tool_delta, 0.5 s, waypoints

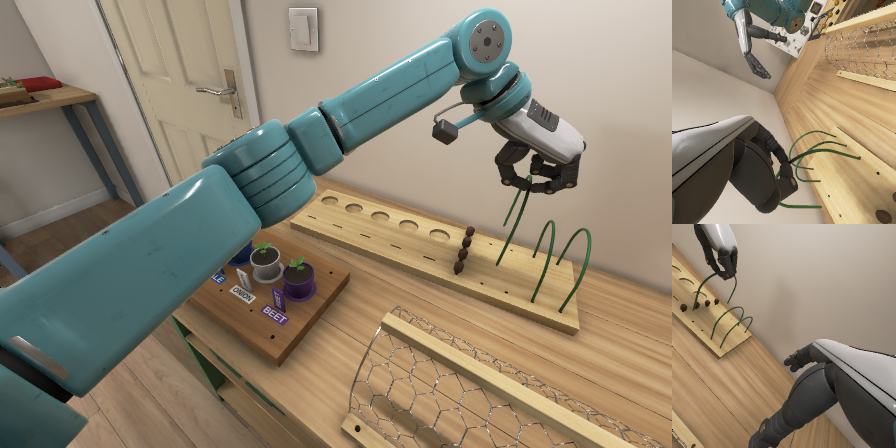R 446 180 103, 0 100 0, 46 0 89, 96, tips 15 -12 123, 21 106 124, 4 106 125. L 289 218 367, 27 93 23, -84 11 54, 0, tips 18 -37 106, 19 -52 108, 7 -44 65. Base. Head 27 37. Camera 419, 0 61 79, 100 0 0

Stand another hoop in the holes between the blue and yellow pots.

R500501500500500500500 L536584456501500499500t501496498i500502499m500500501 E499500
